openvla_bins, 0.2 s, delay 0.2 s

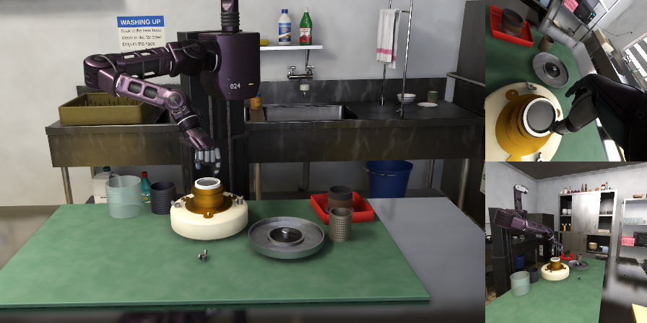R -96 19 1231, 1 95 31, 76 19 -62, 38, tips 13 3 105, 12 71 105, 5 37 62, -8 34 56, -18 33 50. Base. Camera 601, -2 -95 -32

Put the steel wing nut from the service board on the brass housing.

128 158 106 129 119 124 60 128 131 128 128 128 128 128 128 128 128 128 128 128 128 128 128 128 128
